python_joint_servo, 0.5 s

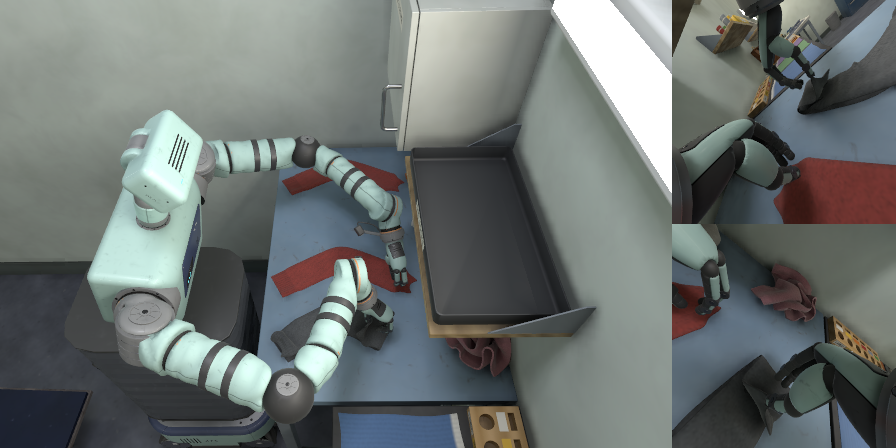R joints 92 48 -75 101 96 -106 131, 558 -105 56, -18 8 -98, 90 -39 -20, 19, tips 13 23 105, 18 55 106, 4 55 105. L joints 82 42 -67 74 116 -53 -19, 623 31 36, 5 -13 -99, -33 93 -14, 9, tips 13 -29 104, 18 -50 105, 3 -50 105. Torso joints 167. Base. Camera 485 -621 1072, -2 63 -77, 100 0 -2
right.servo_j([1.604, 0.838, -1.316, 1.758, 1.674, -1.854, 2.289])
right.gripper.move(0.019)
right.move_thumb(0.013, 0.023, 0.105)
right.move_index(0.018, 0.055, 0.106)
right.move_middle(0.004, 0.055, 0.105)
left.servo_j([1.438, 0.733, -1.161, 1.287, 2.021, -0.920, -0.332])
left.gripper.move(0.009)
left.move_thumb(0.013, -0.029, 0.104)
left.move_index(0.018, -0.050, 0.105)
left.move_middle(0.003, -0.050, 0.105)
torso.move(0.167)
base.move(0.000, 0.000, 0.000)

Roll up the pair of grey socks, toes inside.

right.servo_j([1.575, 0.796, -1.231, 1.437, 1.912, -1.813, 1.957])
right.gripper.move(0.044)
right.move_thumb(0.013, 0.012, 0.104)
right.move_index(0.018, 0.068, 0.106)
right.move_middle(0.004, 0.066, 0.105)
left.move_thumb(0.013, -0.028, 0.104)
